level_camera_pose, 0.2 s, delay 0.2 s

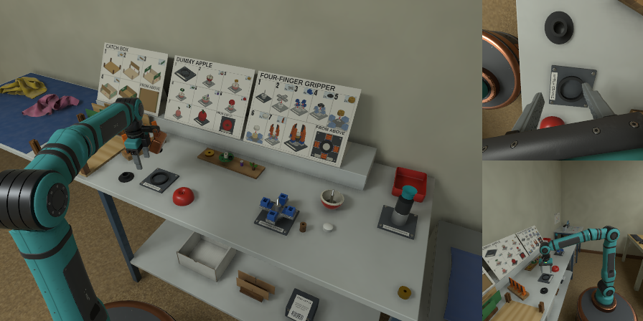R -405 778 1023, 1 100 0, 15 0 99, 65. Base. Camera 891, -2 61 79, 100 3 0
R399695506501600500515500599065 B500500500

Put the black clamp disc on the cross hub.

R376704513500600500483500599065
